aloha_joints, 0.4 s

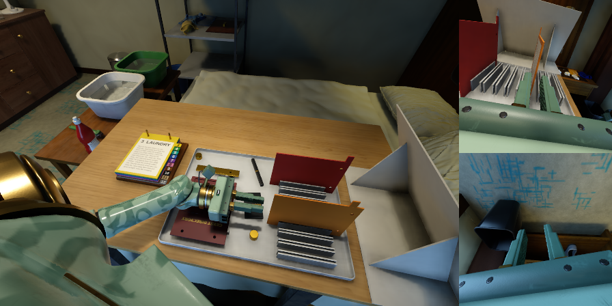R joints -21 18 -14 46 128 27 -72, 23 -442 456, 10 -41 -91, 79 59 -18, 30. L joints -7 36 -11 104 144 -53 91, 401 170 877, 48 -88 0, -88 -48 0, 15. Torso joints 324. Base. Head 39 46. Camera 133 51 1361, 54 44 -72, 63 -78 0
[-0.125, 0.627, -0.191, 1.809, 2.521, -0.923, 1.580, 0.14, -0.369, 0.319, -0.252, 0.811, 2.240, 0.480, -1.257, 0.27, 0.324, 0.000, 0.000, 0.000, 0.681, 0.802]

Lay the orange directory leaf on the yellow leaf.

[-0.017, 0.564, -0.298, 1.778, 2.413, -0.839, 1.600, 0.00, -0.369, 0.319, -0.252, 0.811, 2.239, 0.479, -1.256, 0.27, 0.324, 0.000, 0.000, 0.000, 0.679, 0.803]
